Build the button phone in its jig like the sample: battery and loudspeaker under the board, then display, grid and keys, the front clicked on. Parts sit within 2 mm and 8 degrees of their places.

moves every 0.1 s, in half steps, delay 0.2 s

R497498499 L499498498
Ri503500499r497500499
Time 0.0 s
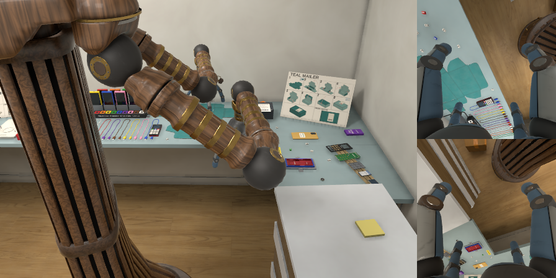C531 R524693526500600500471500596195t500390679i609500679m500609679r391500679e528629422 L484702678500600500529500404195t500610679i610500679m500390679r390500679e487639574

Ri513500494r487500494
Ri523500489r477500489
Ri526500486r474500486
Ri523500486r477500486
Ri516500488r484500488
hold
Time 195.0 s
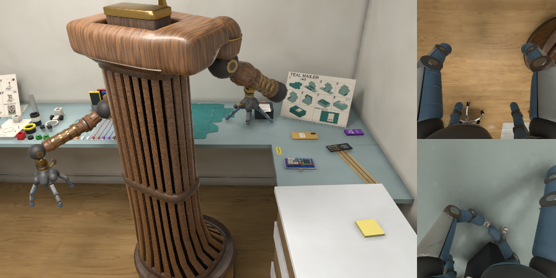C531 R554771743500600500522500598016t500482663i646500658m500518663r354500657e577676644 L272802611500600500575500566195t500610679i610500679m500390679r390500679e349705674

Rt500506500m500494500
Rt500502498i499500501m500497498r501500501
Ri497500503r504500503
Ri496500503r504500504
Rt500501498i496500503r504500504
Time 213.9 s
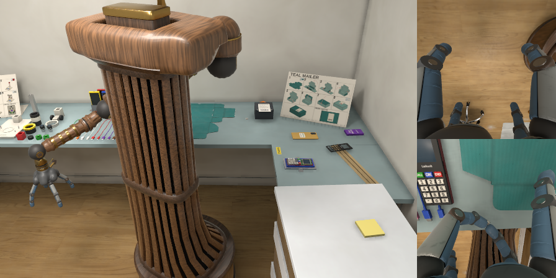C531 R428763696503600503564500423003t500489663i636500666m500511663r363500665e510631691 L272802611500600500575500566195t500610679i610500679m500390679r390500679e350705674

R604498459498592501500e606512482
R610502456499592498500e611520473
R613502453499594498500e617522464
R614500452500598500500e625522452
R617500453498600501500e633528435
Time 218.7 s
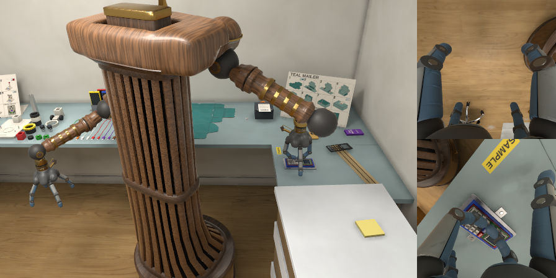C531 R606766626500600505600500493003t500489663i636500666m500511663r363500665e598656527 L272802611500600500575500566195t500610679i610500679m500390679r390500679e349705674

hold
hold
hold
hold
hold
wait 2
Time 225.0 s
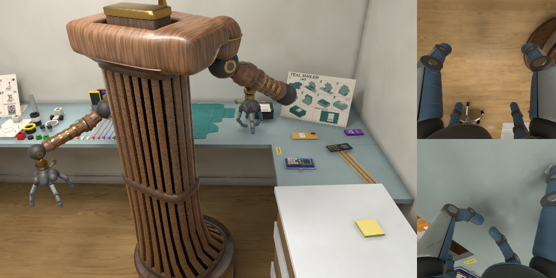C531 R553766718500599483600500503024t500478663i648500656m500521663r354500658e586675633 L272802611500600500575500566195t500610679i610500679m500390679r390500679e349705674

R494500485i497500503
R490500472
R485500461
R481502456i496500504e508508479
R481502456e508506479
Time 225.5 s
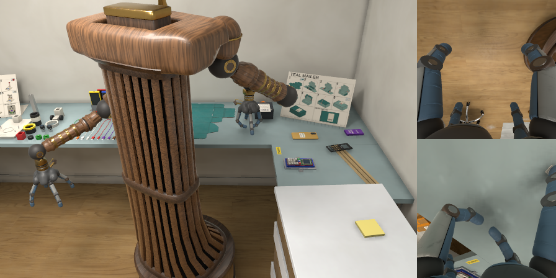C531 R551766715500599484600500503024t500478663i647500656m500521663r354500658e587676631 L272802611500600500575500566195t500610679i610500679m500390679r390500679e349705674

R485500465i496499504e504506485
R489500474i498499502e501504493
R495498485
R499492492i498500501
R500486496
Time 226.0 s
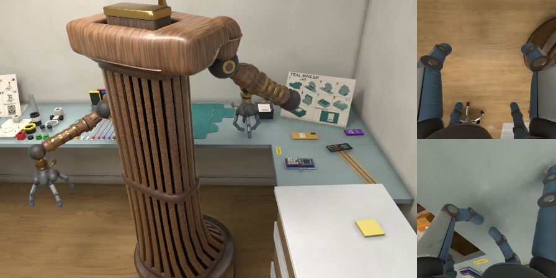C531 R547766706501599484600500503024t500478663i646500657m500521663r354500658e589678625 L272802611500600500575500566195t500610679i610500679m500390679r390500679e349705674

R501480497i497500501
R501484497i501500499
Ri502500498
Ri501500500
Ri502500499
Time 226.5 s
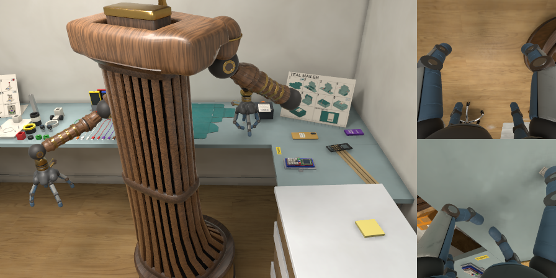C531 R547763706500598482600500503024t500478663i644500659m500521663r354500658e590677625 L272802611500600500575500566195t500610679i610500679m500390679r390500679e349705674

R500498500
R500490500
R500482500
R499484518504496500500
R499492542507490501500
R498496575512484501500e484478553
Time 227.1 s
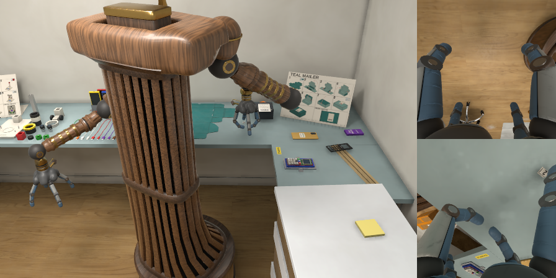C531 R547761706500598482600500503024t500478663i647500657m500521663r354500658e590677625 L272802611500600500575500566195t500610679i610500679m500390679r390500679e349705674

R497498602516478502500e476474565
R497506613519476503500e468480566
R496518606517476504500e463488560
R498526581514482503500e465498546
R499536548512490501500e471508528
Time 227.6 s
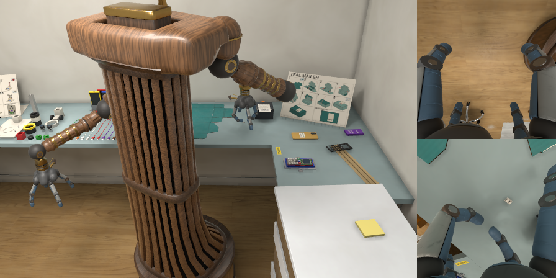C531 R546760726501600491599501517024t500478663i647500657m500521663r354500658e585672639 L272802611500600500575500566195t500610679i610500679m500390679r390500679e349705674

R501534522
R500528504504498500500
R501520497
R500512496
R501506497
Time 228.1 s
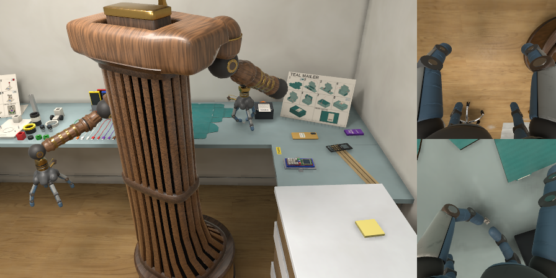C531 R546769742500600499596501528024t500478663i647500657m500521663r354500658e578673646 L272802611500600500575500566195t500610679i610500679m500390679r390500679e349705674

hold
hold
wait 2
Rt500504500m500496500
Rt500505500m500495500
Rt500505500
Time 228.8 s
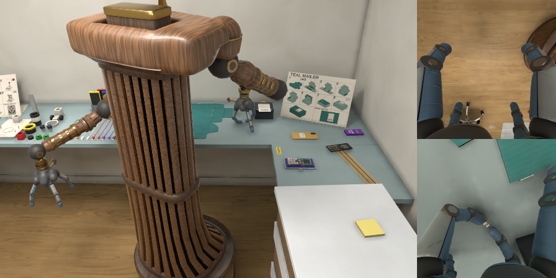C531 R546771742500600500596500529024t500478663i647500657m500521663r354500658e577674646 L272802611500600500575500566195t500610679i610500679m500390679r390500679e349705674

Rt500505500m500495500
Rt500505500m500495500
Rt500505500m500495500
Rt500505500m500495500
Rt500501499i499500501m500498498r501500501
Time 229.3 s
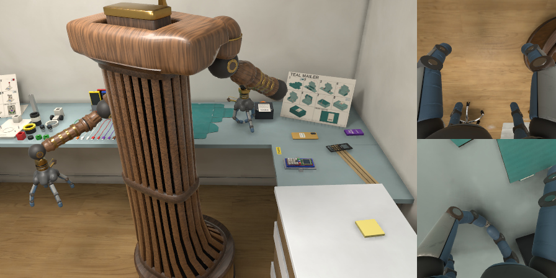C531 R546771742500600500596500529008t500487663i647500657m500514663r354500658e577674646 L272802611500600500575500566195t500610679i610500679m500390679r390500679e349705674

Ri497500503r503500503
Ri496500504r504500503
hold
Ri497500503r502500502
hold
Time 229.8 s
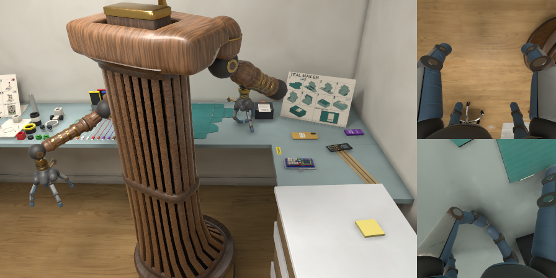C531 R546771742500600500596500528008t500487663i644500660m500514663r358500661e577674646 L272802611500600500575500566195t500610679i610500679m500390679r390500679e349705674

R501494497
R500484496
R506470489
R515460469500496500500
R528462444500492500500e549488452
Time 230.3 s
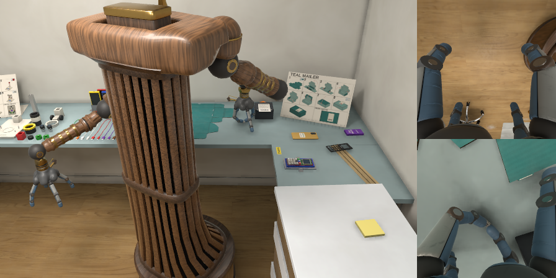C531 R546769742500600500596500528008t500487663i641500662m500514663r360500663e578673646 L272802611500600500575500566195t500610679i610500679m500390679r390500679e349705674

R544478415500486500500e560494428
R554492394498482501500e562502407
R556500384498476501500e559502396
R558500383498472501500e557492395
R558500383498466501500e552484394
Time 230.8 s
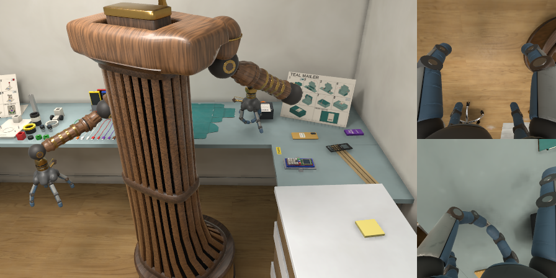C531 R556763721500600501592500540008t500487663i641500662m500514663r360500663e592672628 L272802611500600500575500566195t500610679i610500679m500390679r390500679e349705674

R558500383498462501500e548476396
R558500383498456501500e545468398
R558502383498452501500e540460397
R560500382497448499500e537452399
R560500382497448499500e531446401
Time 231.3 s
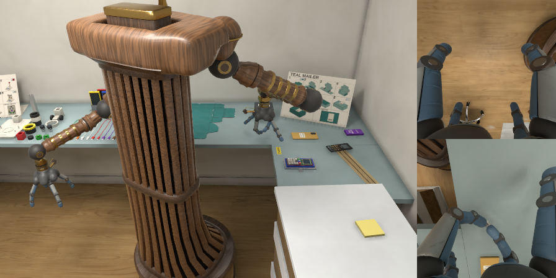C531 R571763690500600502571499570008t500487663i641500662m500514663r360500663e606667598 L272802611500600500575500566195t500610679i610500679m500390679r390500679e349705674

R560500382496452502500e525442402
R560500382498456501500e518440402
R558500383498460501500e512440403
R558500383498466501500e504442404
R559500385498472501500e497444408
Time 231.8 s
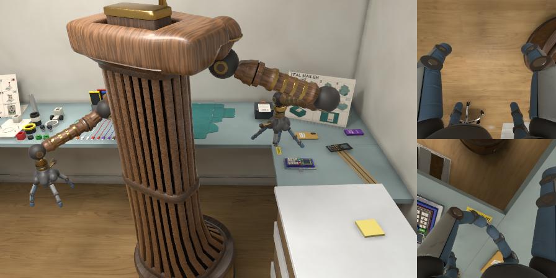C531 R588763658500600501533499594008t500487663i641500662m500514663r360500663e614653569 L272802611500600500575500566195t500610679i610500679m500390679r390500679e349705674

R556500388498476501500e492444412
R550498395500482500500e488448422
R544498411499488498500
R530500439497492499500
R515504465498496501500
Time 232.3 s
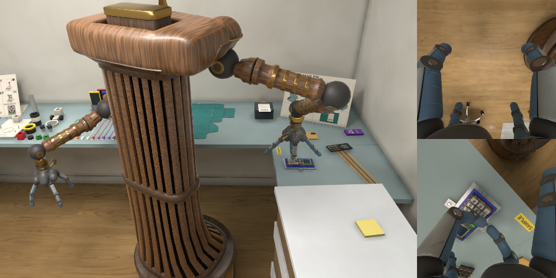C531 R603763628500600501510499600008t500487663i641500662m500514663r360500663e612637543 L272802611500600500575500566195t500610679i610500679m500390679r390500679e349705674

R506510489
R501512497
R498510501
R500506500
hold
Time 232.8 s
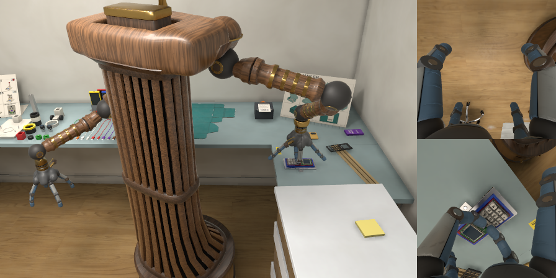C531 R606765622499600500507500600008t500487663i641500662m500514663r360500663e610634537 L272802611500600500575500566195t500610679i610500679m500390679r390500679e349705674

hold
hold
hold
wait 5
R498500501
hold
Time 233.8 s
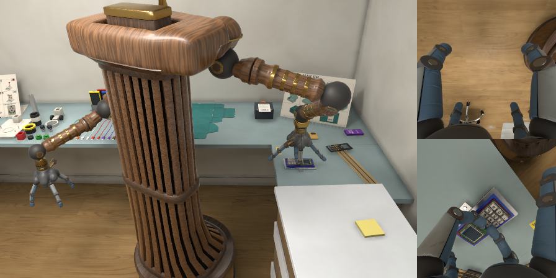C531 R606766622500600500507500600008t500487663i641500662m500514663r360500663e610635537 L272802611500600500575500566195t500610679i610500679m500390679r390500679e349705674

hold
hold
Rt500501499i499500501m500499500r500500499
hold
hold
R497498499
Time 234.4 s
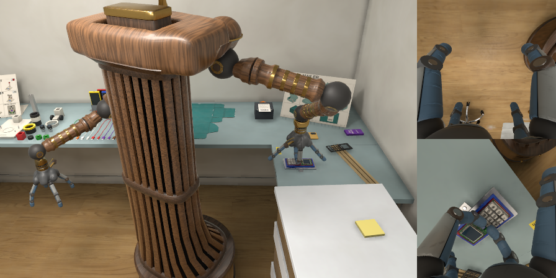C531 R606766622500600500507500600008t500487663i641500662m500514663r360500663e611635537 L272802611500600500575500566195t500610679i610500679m500390679r390500679e349705674

hold
R499500498t500502499r495500496
R500502500m500498499
hold
hold
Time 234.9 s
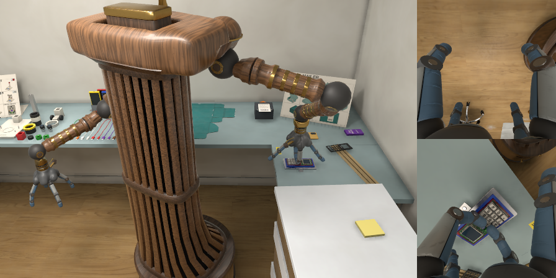C531 R606766622500600500507500600008t500487662i640500663m500514663r365500667e610635537 L272802611500600500575500566195t500610679i610500679m500390679r390500679e349705674

hold
hold
hold
hold
hold
hold
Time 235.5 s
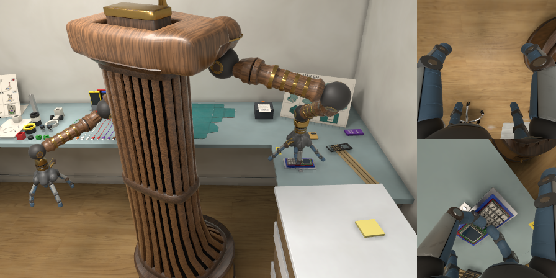C531 R606766622500600500507500600008t500487663i640500663m500514663r363500665e610635537 L272802611500600500575500566195t500610679i610500679m500390679r390500679e349705674

hold
R499500498
R499498498
R499500498
hold
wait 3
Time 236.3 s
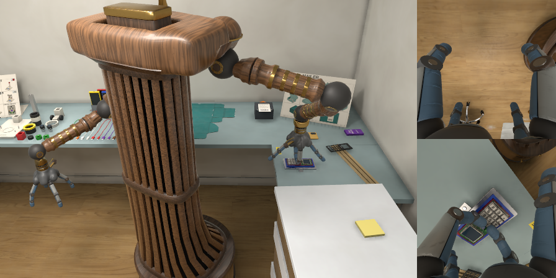C531 R606766622500600500507500600008t500487663i640500663m500514663r363500665e610635537 L272802611500600500575500566195t500610679i610500679m500390679r390500679e349705674

hold
hold
hold
hold
hold
hold
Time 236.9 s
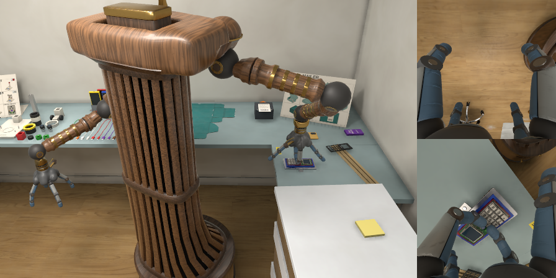C531 R606766622500600500507500600008t500487663i640500663m500514663r363500665e610635537 L272802611500600500575500566195t500610679i610500679m500390679r390500679e349705674

Rt500501499
Rm500499500r499500499
Rt500499500m500501500r499500500
Rm500502500
R500498500t500498500m500503500r499500499
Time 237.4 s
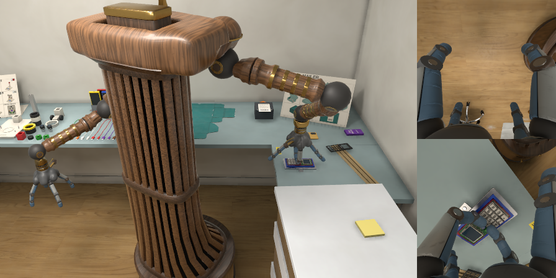C531 R606766622500600500507500600008t500487663i640500663m500514663r363500665e610635537 L272802611500600500575500566195t500610679i610500679m500390679r390500679e349705674

R499494498t500497500m500504500
R500484496t500494500i501500499m500505500r499500499
R500474491t500489500i503500497m500510500r495500496
R504470483t500485500i504500496m500514500r493500494
R506472478500498500500t500487500m500513500r493500494
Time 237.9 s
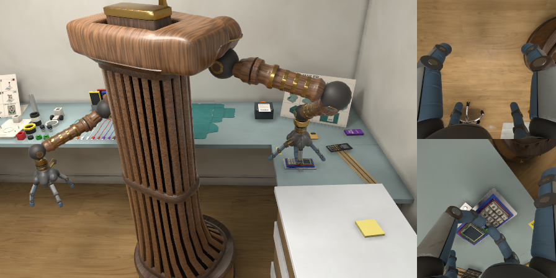C531 R606764621500600500507500600015t500484663i640500663m500518663r363500665e610634537 L272802611500600500575500566195t500610679i610500679m500390679r390500679e349705674

R503482486r495500496
R500494496i507500494
hold
hold
hold
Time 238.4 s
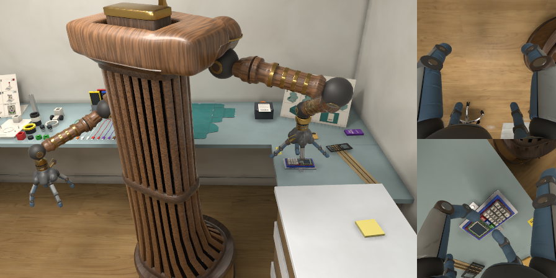C531 R606759618500600500506500600045t500468663i640500663m500532663r354500658e610629533 L272802611500600500575500566195t500610679i610500679m500390679r390500679e349705674

hold
Rr500500499
hold
Rr499500499
hold
hold
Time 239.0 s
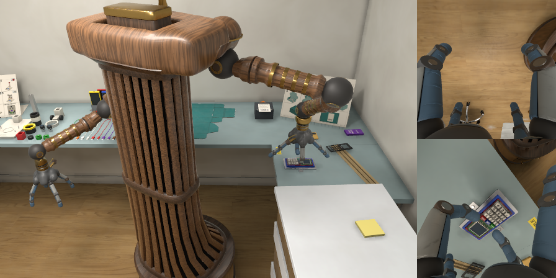C531 R607759618500600500506500600046t500467663i646500658m500533663r355500658e610629533 L272802611500600500575500566195t500610679i610500679m500390679r390500679e349705674

Rt500491507i495500504m500509507r505500505
Rt500471516i484500512m500533518r517500513
Rt500445518i472500517m500560518r529500518
Rt500437510i470500517m500562510r531500518
Ri478500511m500546500r522500511
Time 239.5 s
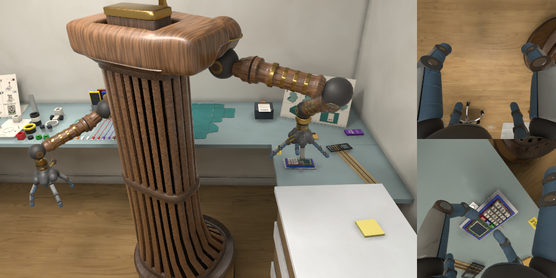C531 R607759618500600500506500600065t500458670i641500662m500542671r358500661e610629533 L272802611500600500575500566195t500610679i610500679m500390679r390500679e349705674

Rt500473496m500525496
hold
Rr502500500
hold
Rt500506500i496500500m500498500r503500500
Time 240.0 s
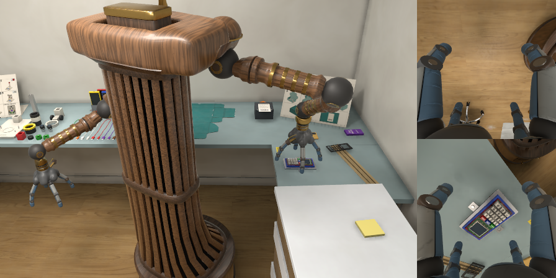C531 R607759618500600500506500600195t500392679i611500679m500608680r389500679e610629533 L272802611500600500575500566195t500610679i610500679m500390679r390500679e349705674

Rt500512501i491500500m500492500r508500500
R503498503t500513501i488500500m500489500r512500500
R520498511500504500500t500510500i489500499m500490499r511500499
R543500523500508500500i489500499m500490499r511500499
R570500539500512500500t500504500i489500500m500490500r511500500e516502537
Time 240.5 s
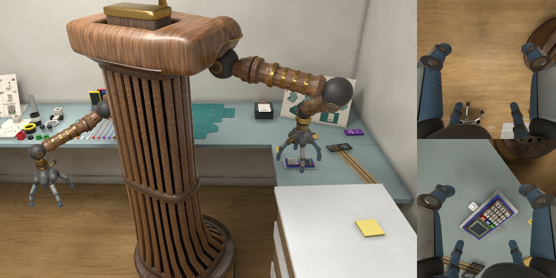C531 R607759618500600500506500600182t500400679i602500679m500602680r398500679e610629533 L272802611500600500575500566195t500610679i610500679m500390679r390500679e349705674

R593500553500516500500t500504500i488500500m500488500r512500500e521504552
R605500561500524500500t500506500i487500500m500488500r513500500e519514559
R608498562499528498500t500507500i488500500m500489500r512500500e517522564
R608498562501532497500t500508500i488500500m500488500r512500500e515524565
R608498562501534497500t500508500i487500500m500488500r512500500e513524571
